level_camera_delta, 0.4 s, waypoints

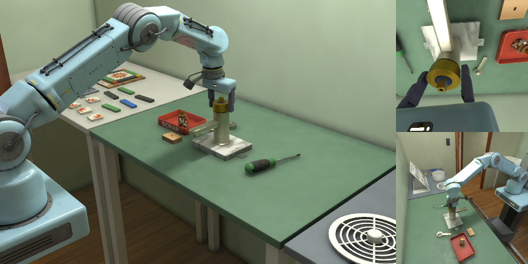R 28 534 1379, 0 100 0, -76 0 65, 64. Base. Camera 680, -2 42 91, 100 4 0

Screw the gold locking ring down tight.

R494499474500397501500 B500500500
